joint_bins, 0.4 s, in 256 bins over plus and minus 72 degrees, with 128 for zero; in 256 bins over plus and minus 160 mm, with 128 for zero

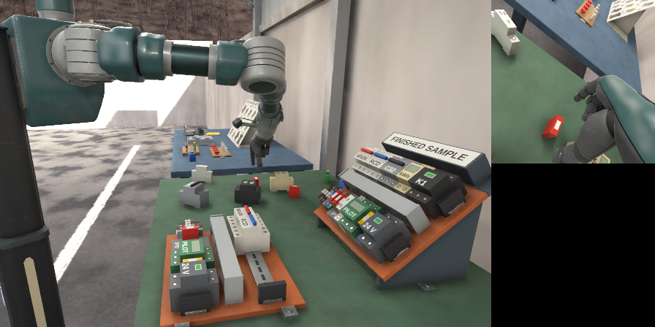R joints 87 44 -112 83 109 -31 -29, 605 -128 92, 0 1 -100, 58 82 0, 54, tips 15 -1 124, 15 94 126, 6 43 74, -10 40 66, -21 39 60. Torso joints 802. Base. Camera -191 -825 390, 70 66 -27, 69 -73 0

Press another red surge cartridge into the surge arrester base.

129 127 127 128 127 129 131 145 128 128 128 128 128 128 128 128 128 128 128 128 128 128 128 128 128 128 128
